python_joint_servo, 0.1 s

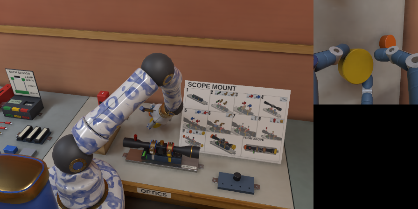R joints 50 51 26 107 61 26 -72, 581 -108 62, 53 45 -72, 84 -42 35, 47, tips 0 -35 146, 20 11 143, -30 21 146. Torso joints 577. Base. Camera -491 -384 915, 80 19 -57, 22 -98 -3
arm.servo_j([0.880, 0.893, 0.459, 1.860, 1.059, 0.451, -1.252])
arm.gripper.move(0.047)
arm.move_thumb(0.000, -0.035, 0.146)
arm.move_index(0.020, 0.011, 0.143)
arm.move_middle(-0.030, 0.021, 0.146)
torso.move(0.577)
base.move(0.000, 0.000, 0.000)

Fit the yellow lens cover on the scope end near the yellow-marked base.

arm.servo_j([0.802, 0.633, 0.394, 2.017, 1.094, 0.367, -0.986])
arm.gripper.move(0.032)
arm.move_thumb(0.000, -0.026, 0.144)
arm.move_middle(-0.021, 0.008, 0.143)
